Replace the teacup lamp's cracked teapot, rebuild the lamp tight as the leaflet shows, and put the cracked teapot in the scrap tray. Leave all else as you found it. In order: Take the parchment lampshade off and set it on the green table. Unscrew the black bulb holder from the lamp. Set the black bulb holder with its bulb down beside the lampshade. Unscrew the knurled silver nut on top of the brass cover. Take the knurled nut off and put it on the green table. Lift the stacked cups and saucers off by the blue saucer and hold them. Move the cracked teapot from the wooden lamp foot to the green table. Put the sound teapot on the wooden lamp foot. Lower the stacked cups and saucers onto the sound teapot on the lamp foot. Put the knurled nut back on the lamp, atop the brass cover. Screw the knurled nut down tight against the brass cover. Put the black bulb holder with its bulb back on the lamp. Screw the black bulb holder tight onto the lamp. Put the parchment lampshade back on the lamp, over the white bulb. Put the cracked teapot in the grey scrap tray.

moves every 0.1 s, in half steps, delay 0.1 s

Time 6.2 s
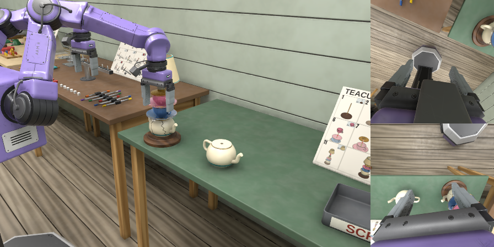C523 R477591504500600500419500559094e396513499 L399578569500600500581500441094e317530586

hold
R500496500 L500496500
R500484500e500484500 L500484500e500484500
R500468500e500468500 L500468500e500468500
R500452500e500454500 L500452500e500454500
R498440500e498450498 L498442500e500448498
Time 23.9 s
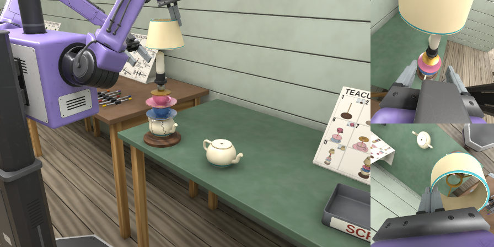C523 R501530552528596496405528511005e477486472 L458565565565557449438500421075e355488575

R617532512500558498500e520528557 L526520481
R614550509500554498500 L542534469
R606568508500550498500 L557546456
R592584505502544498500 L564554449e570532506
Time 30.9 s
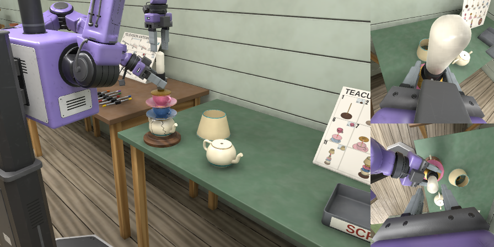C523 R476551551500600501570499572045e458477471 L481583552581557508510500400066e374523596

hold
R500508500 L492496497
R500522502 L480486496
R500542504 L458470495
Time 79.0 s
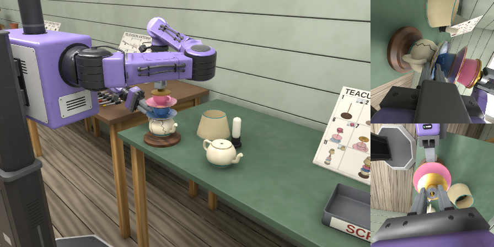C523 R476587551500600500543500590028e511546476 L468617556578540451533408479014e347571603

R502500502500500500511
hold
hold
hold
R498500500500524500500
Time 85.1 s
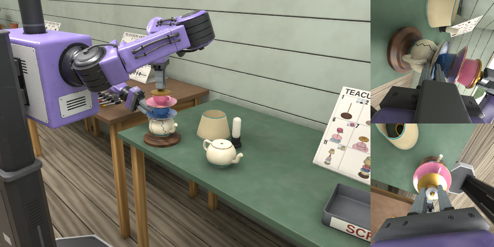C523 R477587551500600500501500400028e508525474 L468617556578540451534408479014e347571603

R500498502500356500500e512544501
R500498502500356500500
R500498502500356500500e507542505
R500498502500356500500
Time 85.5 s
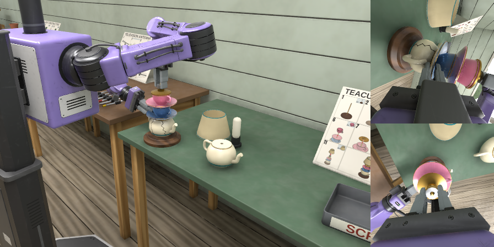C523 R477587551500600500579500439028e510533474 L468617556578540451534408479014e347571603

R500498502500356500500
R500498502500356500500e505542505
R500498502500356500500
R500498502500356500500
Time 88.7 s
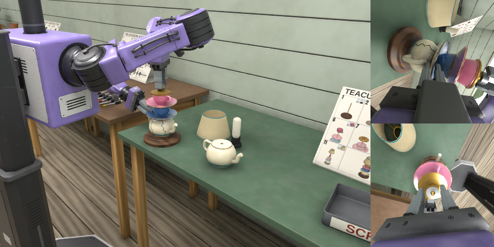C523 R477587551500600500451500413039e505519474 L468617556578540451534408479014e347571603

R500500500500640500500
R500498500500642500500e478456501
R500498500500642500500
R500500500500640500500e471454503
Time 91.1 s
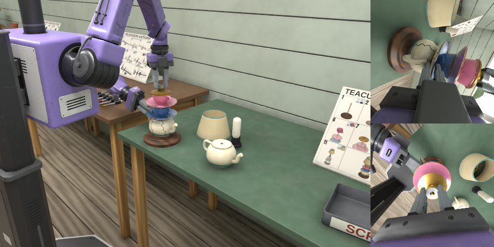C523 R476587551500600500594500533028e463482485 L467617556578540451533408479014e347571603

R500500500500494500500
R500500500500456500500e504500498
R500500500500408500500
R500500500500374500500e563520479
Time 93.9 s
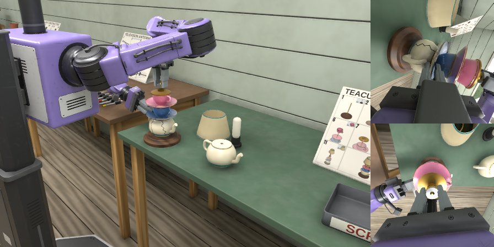C523 R477586551500600500596500471028e509530474 L468617556578540451534408479014e347571603

R500500502500358500500e508538503
R500498500500360500500e508546503
R500496500500360500500
R500494500500360500500e503544508
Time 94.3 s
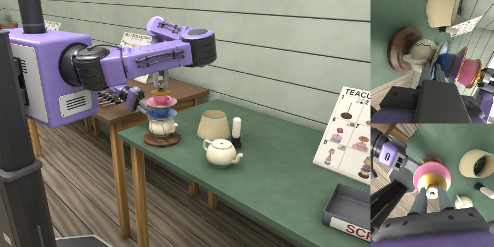C523 R477586551500600500589500546028e510537475 L468617556578540451534408479014e347571603

R500494500500364500500e503548506
R500496500500402500500
hold
hold
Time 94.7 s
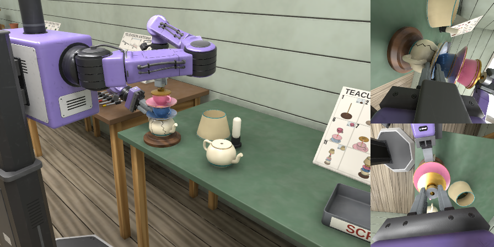C523 R477585551500600501544499590028e511543475 L468617556578540451534408479014e347571603

R500500500498498500500
hold
hold
R498482500 L500500500500500500486
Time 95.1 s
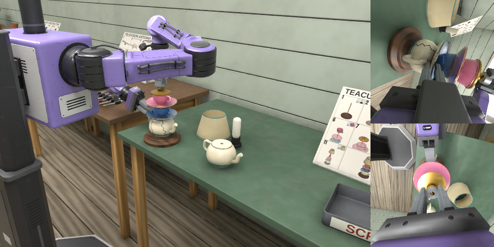C523 R477585551500600500543500590028e511543476 L468617556578540451534408479014e347571603

R500464500502504500500
R509450495502526500500e499472494
R520450488500552500500e500466484
R533468480500582500500e502466470
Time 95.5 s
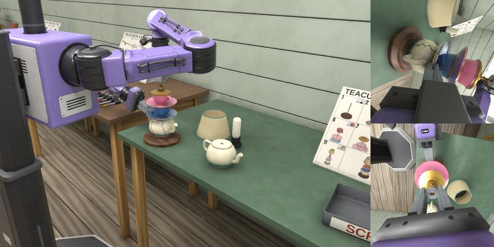C523 R478578551500600500555500583028e511539475 L468617556577540451534408479004e347571603

R539490476500604500500e502470462
R543506473500616500500e503478456
R545510473500618500500e503486456
R545514473500618500500
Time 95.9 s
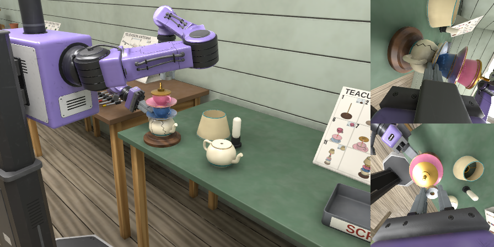C523 R486578546500600500596500530028e511535467 L468617556577540451534408479004e347571603

R545520473500618500500
R543528473500620500500
R543534473500620500500
R543544473500620500500e500506464
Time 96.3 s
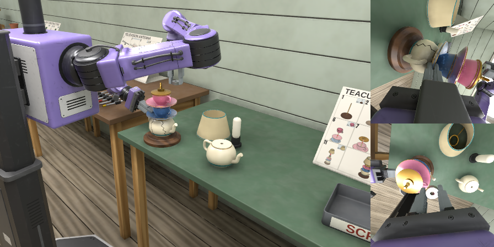C523 R494582541500600500590500457028e511533459 L468617556577540451534408479004e347571603

R545552473500618500500e502516464 L500496498
R545564473500618500500 L500488500
R545570473500618500500 L500476500
R543576473500620498500 L500458498
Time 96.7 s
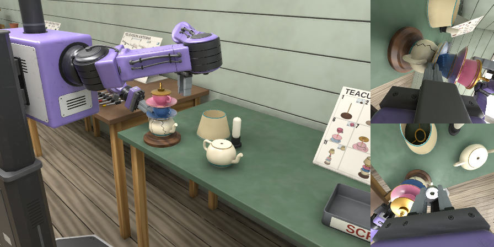C523 R502593537499600500537500407028e511536453 L468616556577541451535409478004e347569603

R544578471500620498500e499522474 L498444498
R544580471500620500500e499522474 L498432498
R543586473500616500500e500528482 L498428498
R539598474500606500500 L500428498
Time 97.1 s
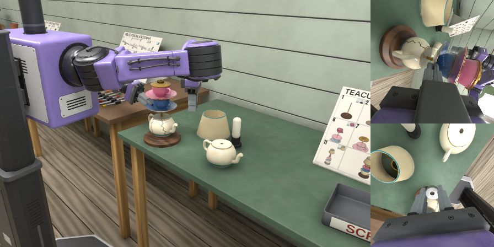C523 R510608532500600500463500407028e511540449 L467605556577541451535409478004e347561606

R533612480500588498500 L500430498e497454508
R520620486500558498500 L500430500
R509620493500530498500 L500430500
R500606498 L498430498
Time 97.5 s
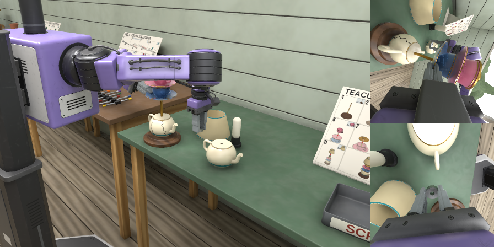C523 R515632529500600499427500431028e512545451 L468592556577541451535409478004e347552607

R498586500 L498430498
R498564500 L498432498
R498546500 L498434498
R498526500 L498446498
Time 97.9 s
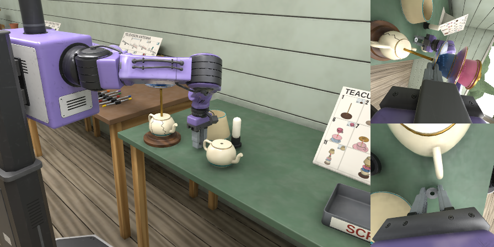C523 R515643529500600500427500431028e512548455 L467582556577541451535409478004e346546607

L500458500
L500476500
L500488500498500496500
hold
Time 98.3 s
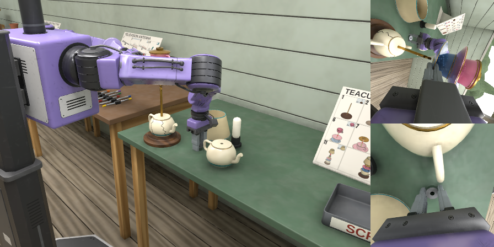C523 R515644529500600500427500431028e512549455 L468577556577540451534409478004e345544607

hold
R500502500500500500511
hold
hold
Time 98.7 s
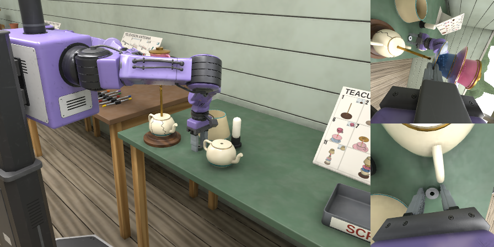C523 R515645528500600500427500431039e512549455 L468577556577540451534408478004e345544607

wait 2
L497496508
L496498518496500498500
L494498532
L493496543e482516502
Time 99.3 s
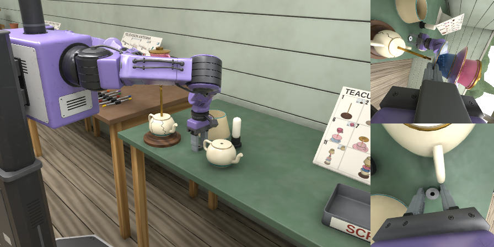C523 R515644529500600500427500431039e512549455 L467577558577540451534408479004e344546607

L492496553e480512500
Re500506496 L493496560500498496500e478516497
L493498562500496498500e478518499
L492500566498494498500e478516499
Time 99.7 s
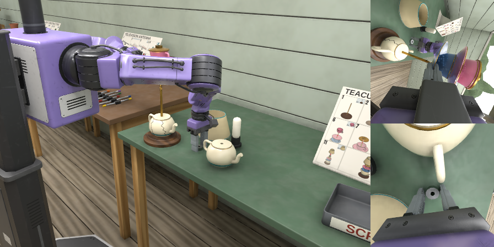C523 R515644529500600500427500431039e512549455 L466577569578540451533408479004e340548607

Re500500498 L492500566498490498500e482514498
R500496500 L492500566498488498500e482514498
R498480500 L492500566500486498500e482508498
R498462498 L492502568500484498500e482506498
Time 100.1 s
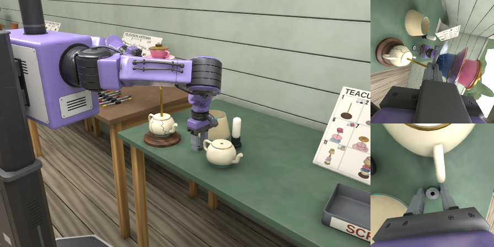C523 R515644529500600500427500431039e512549455 L465577580580539456535408481004e336550607

R500428500 L492502566498482498500
R498404504 L492502568498480498500
R491394523498500498500 L492502566498480498500
R483398544495500495500e500466532 L492502568500478498500
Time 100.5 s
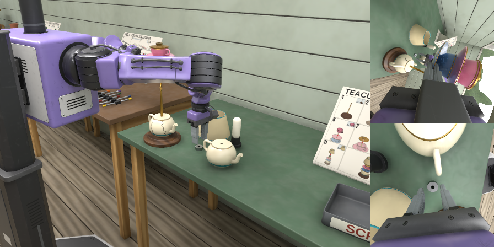C523 R515631529501600500427501431039e512544451 L464578592585540465537408485004e333550607

R471420575489500491500e501464581 L492502568500478498500
R464442597485500488500e496468618 L492502570500480498500
R459458610484498486500 L492500570500480496500
R455468611486498486500 L490504569498480496500
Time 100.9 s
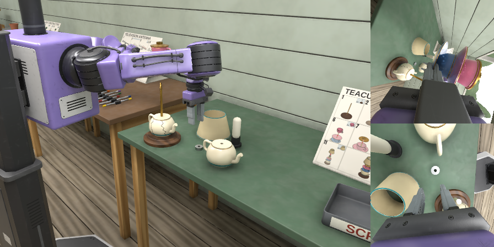C523 R510617543506600494427500431039e511538469 L463579605589540477539408490004e331549606

R445470608486498484500 L490504565498480498500
R434470599486500484500e444476636 L490502565500480498500
R416474579484500482500e437480622 L491500561500480498500
R399480555484500482500e435484603 L491500555500482496500
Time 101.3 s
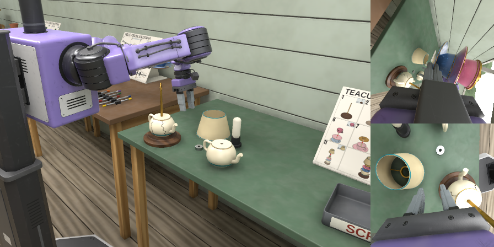C523 R500612562515597483428500431039e502533494 L461581617591540488540408495004e329549606

R385488523486498484500 L493500543500486498500
R380496496487498486500 L496498530500490498500
R380502476487498488500 L498496516
R389508471487500488500
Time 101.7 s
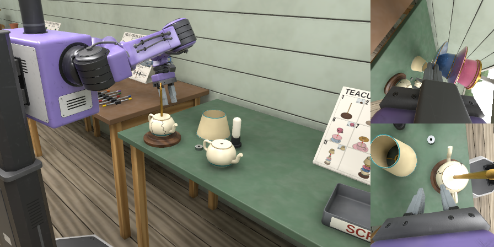C523 R479610566525593475428500430039e492529507 L460581625592540496540408499004e329548606

R418518476e462494536
R449524486495500495500e477508523
R477520491e493514511
hold
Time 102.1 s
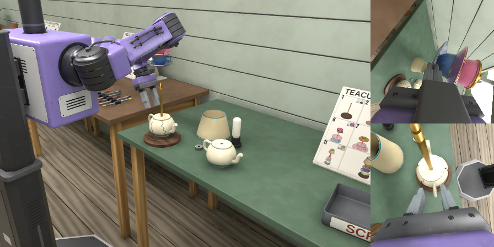C523 R465613563530591470428500430039e486528513 L460581626592540496540408499004e329548606

R498502498 L500494498502500496500
hold
L498496498
hold
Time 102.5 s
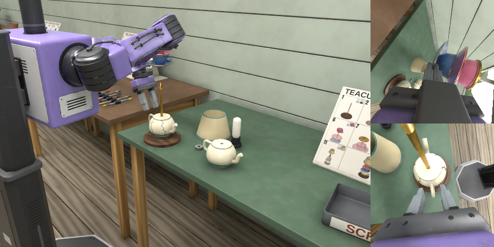C523 R465614562530591470428500430039e486529513 L460581626592539496539408498004e329548606

R500504500500500500494
R502520500500502500500
R502538500
R502560500
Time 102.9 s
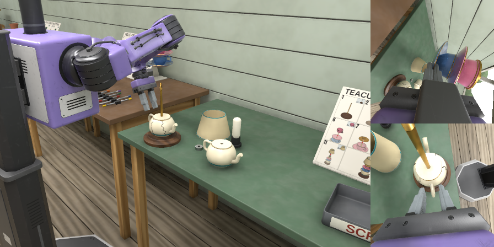C523 R465616563529591469428500431033e486531514 L460581626592539496539408498004e329548606

R502572500e498550514
R500572500
R500558498502502500500
R498536498
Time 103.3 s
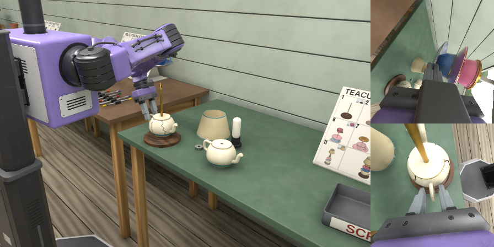C523 R466630563529590469428500431033e485539516 L461581626592539496539408498004e329548606

hold
hold
hold
hold
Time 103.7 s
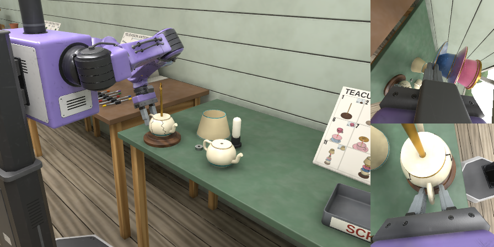C523 R465632563529591469427500431033e485540516 L460581626592539496539408498004e329548606

hold
hold
hold
R500498498
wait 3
R500498500500500500466
hold
hold
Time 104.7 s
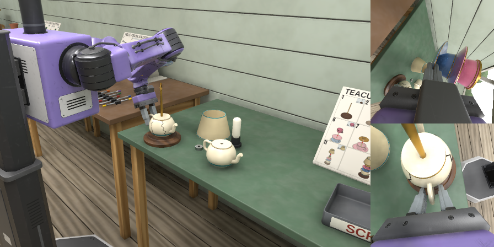C523 R465632563529591469427500431013e485540516 L460581626592539496539408498004e329548606

hold
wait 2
R500490498
R500474498
R498444500
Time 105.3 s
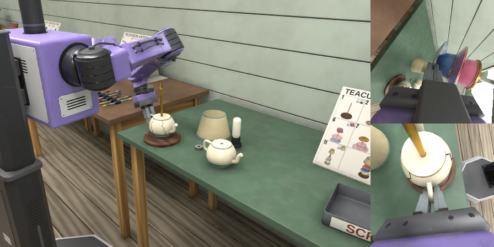C523 R465631563528591470427500431013e486539516 L460581626592539496539408498004e329548606

R498414500e504450486
R498392500e502438482
R498382498e500434480
R498378500e494430479
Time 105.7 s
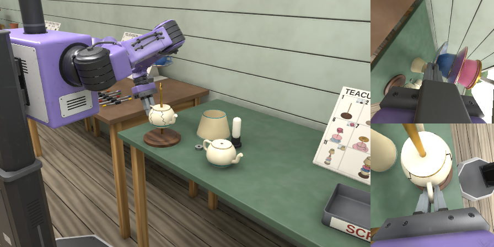C523 R465616563528591470427500431013e487529512 L461581626592539496539408498004e329548606

R498378498e491430477
R498378498e487430476
R500378498e485434476
R498378500e480436478
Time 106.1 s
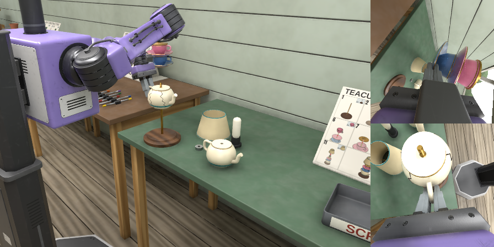C523 R465595563528591470427500431013e485516508 L461581626592539496539408498004e329548606

R498380500e477438477
R498392500e474446481
R498414498
R498442498
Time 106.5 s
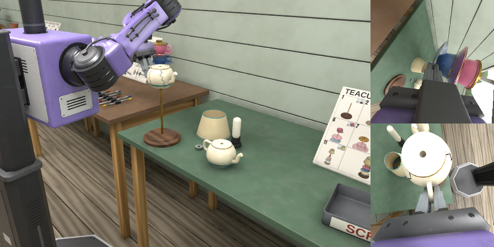C523 R465575563528591470427500432013e482507504 L460581626592539496539408498004e329548606

R498468498
hold
hold
R500498498498500498500
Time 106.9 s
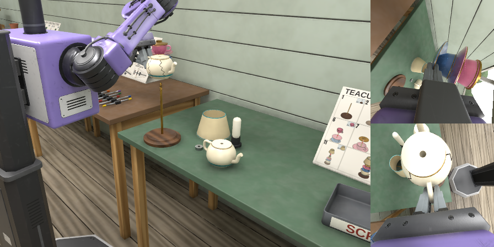C523 R465570563529591470427500431013e481505503 L461581626592539496539408498004e329548606

hold
R507500495
R522504486
R548510471
R574516456e554514454
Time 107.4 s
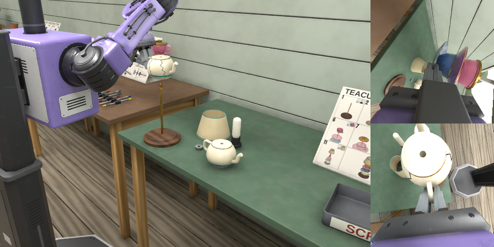C523 R467571562529591470427500431013e483505501 L460581626592539496539408498004e329548606

R595520445e566522439
R606524440e568528432
R610524436
R610524436496500498500
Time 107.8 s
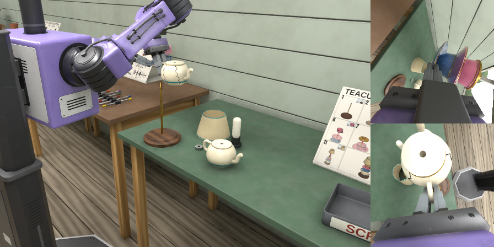C523 R485575552529591470427500431013e496510488 L461581626592539496539408498004e329548606

R608526436e551534425
R608530438
R608534438
R608540438
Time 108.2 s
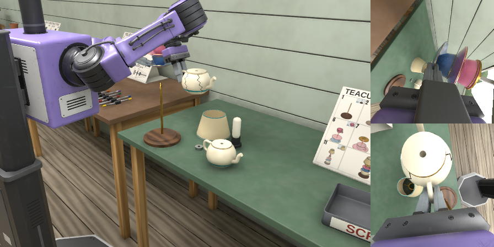C523 R505581541529591470428500431013e504517475 L460581626592539496539408498004e329548606

R604544438e532552431
R602548439
R600554441
R599558443
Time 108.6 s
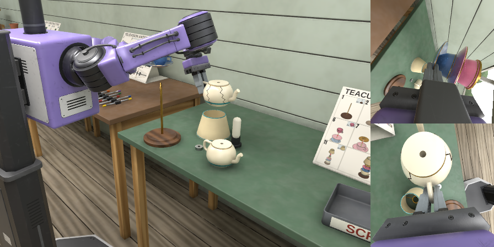C523 R526591529529591469428500431013e509526463 L461581626592539496539408498004e329548606

R597562443
R595564443e509548455
R595564443e507546461
R595564443e505546470
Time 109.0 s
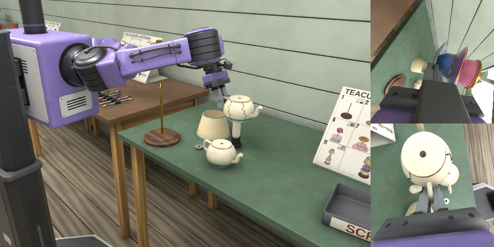C523 R541602520529591469428499431013e511535455 L461581626592539496539408498004e329548606

R595564443e503538476
R595564445e502530486
R595564445
R595564445
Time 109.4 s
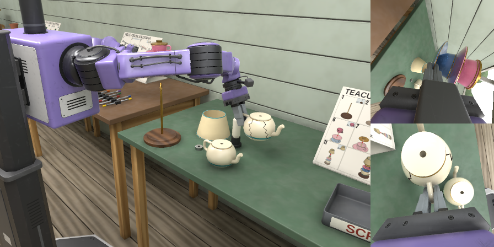C523 R558614510528591469428499431013e512541452 L461581626592539496539408498004e329548606

R595564443
R595562445
R584562452
R563560465
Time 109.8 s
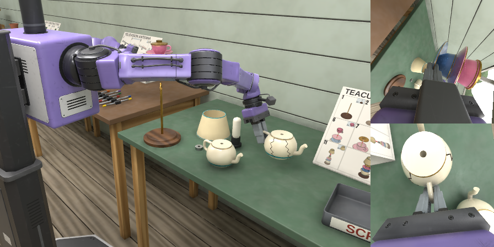C523 R576627500528591469427499431013e512546455 L461581625592539497539408498004e329548606

R537554480
R517546494e498528520
R504530500
R500514502
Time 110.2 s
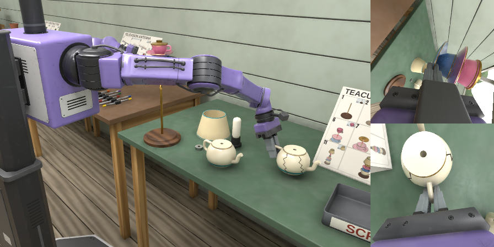C523 R582638496529591469427499431013e512552459 L461581626592539496539408498004e329548606

hold
hold
hold
hold
hold
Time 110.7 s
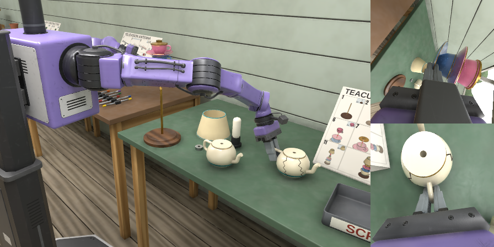C523 R582638496529590469427500431013e512552460 L461581626592539496539408498004e329548606

R500500500502498500521
hold
hold
hold
R498490498
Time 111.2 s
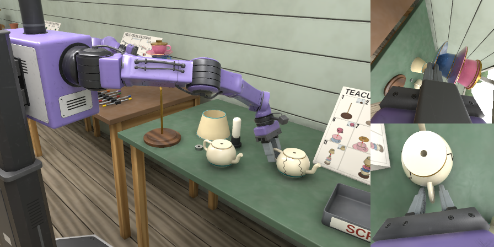C523 R582638496529591470428500431034e512552459 L460581626592539496539408498004e329548606

R498472498
R492448501
R479424506
R452420512
